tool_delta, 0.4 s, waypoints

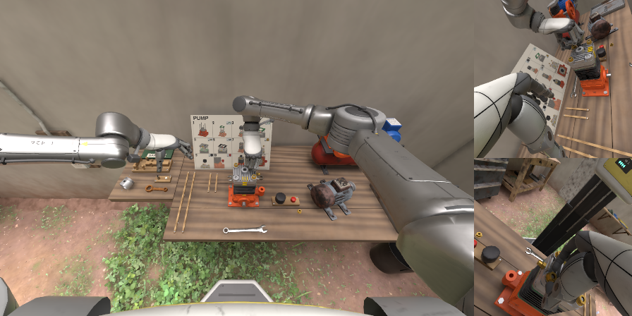R 67 565 453, -5 100 -4, 3 -4 -100, 11, tips 17 32 122, 18 71 124, 7 47 80, -11 44 71. L -233 502 413, 0 100 0, -79 0 -62, 104, tips 9 10 133, 25 -111 135, 7 -113 136, -11 -113 132. Base. Head 0 49. Camera 782, 0 75 66, 100 0 0

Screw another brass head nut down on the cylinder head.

R499500500500500500491t501505500i501493499m500500500r500500499 L500500500500500500499t500499500i500499500m500500500r500500500 B500500500 E503499
